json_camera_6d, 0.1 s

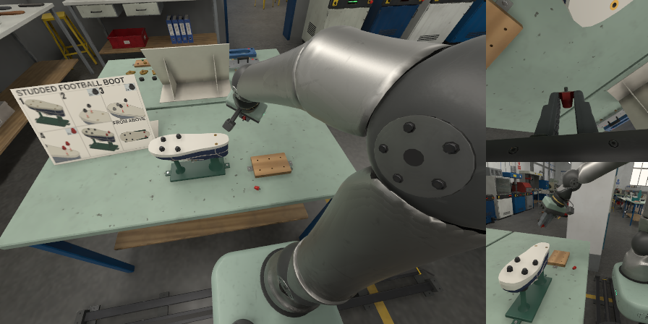R 7 -156 630, -3 7 100, -88 -48 1, 17. Camera 632, 0 -61 -79
{"arm": {"position": [0.007, -0.156, 0.630], "rotation": [-0.482, 0.873, -0.076, -0.875, -0.483, 0.007], "gripper": 0.017}}

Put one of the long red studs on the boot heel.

{"arm": {"position": [-0.017, -0.147, 0.628], "rotation": [-0.374, 0.925, 0.066, -0.927, -0.371, -0.047], "gripper": 0.000}}
